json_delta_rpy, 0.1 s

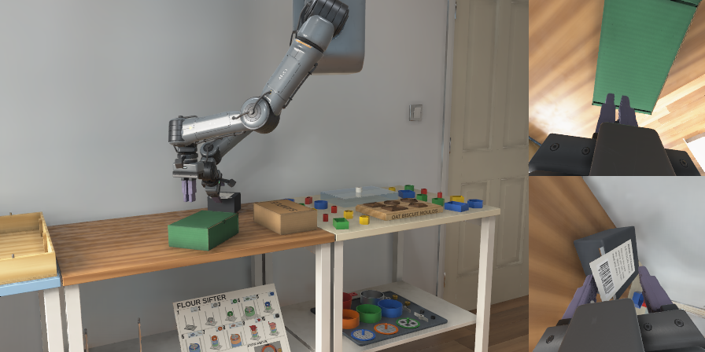R 415 -365 97, -16 -81 -57, -11 -56 82, 66. L 479 44 158, 0 0 -100, -93 36 0, 10. Base. Camera 211 1791 515, 1 -99 -16, -100 -1 -2

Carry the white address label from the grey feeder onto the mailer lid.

{"right": {"position": {"x": 0.4, "y": -0.3, "z": -0.2}, "grip": 0.28}}
